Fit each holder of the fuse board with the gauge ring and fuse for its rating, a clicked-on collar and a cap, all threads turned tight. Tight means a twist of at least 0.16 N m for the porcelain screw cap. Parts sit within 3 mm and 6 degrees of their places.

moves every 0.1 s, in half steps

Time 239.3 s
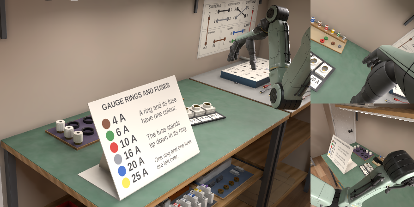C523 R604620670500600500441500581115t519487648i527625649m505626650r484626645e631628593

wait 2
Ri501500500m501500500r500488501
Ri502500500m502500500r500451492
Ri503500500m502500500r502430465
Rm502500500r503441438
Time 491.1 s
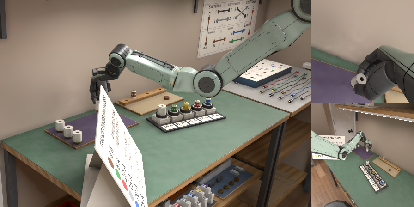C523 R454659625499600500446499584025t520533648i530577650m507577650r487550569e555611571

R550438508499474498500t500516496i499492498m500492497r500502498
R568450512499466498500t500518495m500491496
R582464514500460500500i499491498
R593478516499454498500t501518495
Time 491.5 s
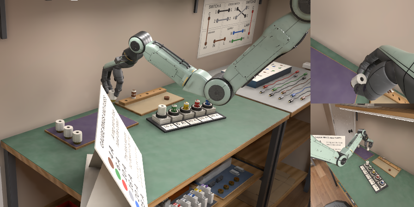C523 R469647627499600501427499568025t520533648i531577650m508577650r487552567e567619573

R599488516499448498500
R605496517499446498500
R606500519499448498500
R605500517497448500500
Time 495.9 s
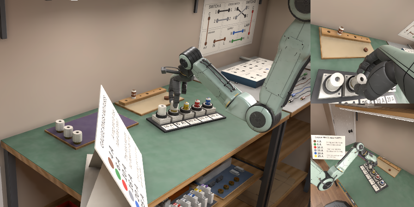C523 R532659638499600500499500600024t519533648i531577650m508577649r487552567e601634559

R501504502499572498500
R501504502499572498500
R503502500500550497500
R502502499500520497500m500492498
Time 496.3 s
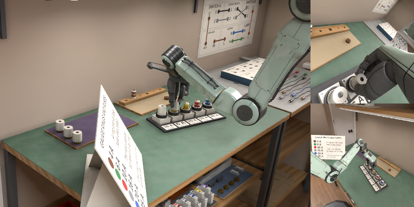C523 R532660638500600501545499589024t519533648i531576650m508577649r487552567e590631564

hold
hold
R503504500498500501500t501512497i499494498m500495498
R503504500498498501500t500503500i500499500m500499500
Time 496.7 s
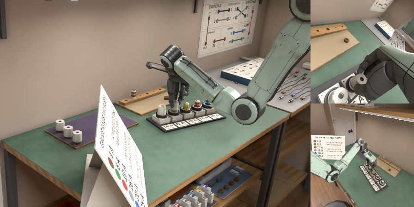C523 R532660638500600501546499589025t519533648i531576650m508577650r487552567e590631564

R502504499500494500500t500499500i500501500m500501500
R502502499500486500500
R502502499500462500500i500501500m500501500
R502502499500438500500t499500500i500501500m500502500
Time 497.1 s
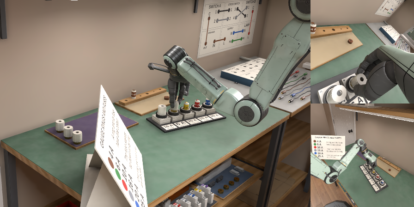C523 R532660638500600500532500595028t520531649i531578650m508579650r487552567e593632563

R502500499500430500500t499497500i500504500m500504500
R500498500500428500500t499496500i500504500m500505500
R500498500501428502500m500503500
R500498500500430503500t501500500i500502500r500498505
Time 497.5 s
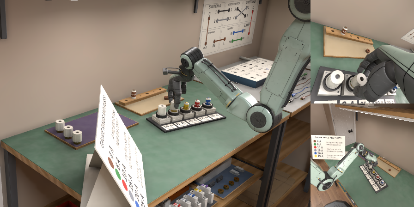C523 R532660638501600500478500598036t519528649i531583650m508583650r487552567e604635558

R500498500500432503500t501501500r500497507
R500498500501434502500r500497509
R500500500501434502500r500499507
R500498500498434501500r500500505
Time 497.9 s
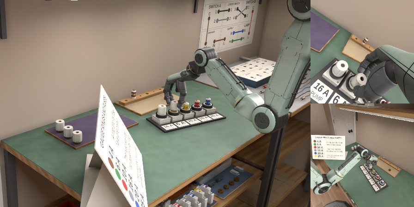C523 R532660637500600501432500574036t520528649i531583650m508583650r487548576e608635558

R501498502498434501500r500500503
R500498503498434501500
R500500500498432501500
R500500500500430500500
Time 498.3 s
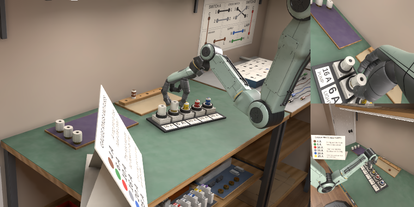C523 R532660637500600500405500531036t520528649i531584650m508583650r487548579e605634566

R500498500500428500500
R498498501498428501500
R498498501497428500500
R500498500499428498500
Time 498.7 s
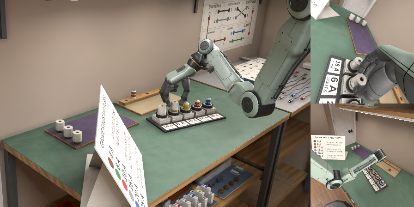C523 R532659638499600500403499476036t520528649i531584650m508583650r487548579e600630579

R500498500499442498500
R500498500499472498500
hold
R502500499500500500500
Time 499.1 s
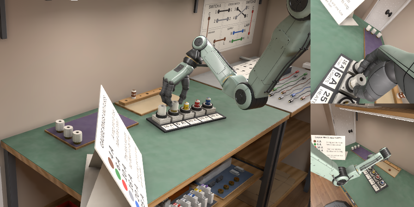C523 R532659638500600500413500451036t520528649i531584650m508583650r487548579e596626585

hold
hold
Rt500503500i500497500m500497500
Rt500505500i500495500m500495500
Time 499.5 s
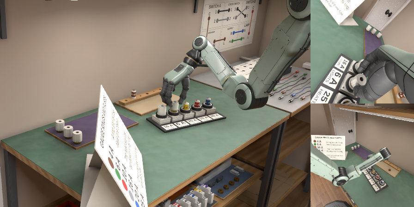C523 R532659638500600500413500451035t520529649i531583650m508583650r487548579e596627585

Ri500495500m500495500
R500500500500502500500t500504500i500495500m500495500
R500500500500504500500t500499500i500495500m500499500
R500500500500506500500t500504499i499498499m500498499
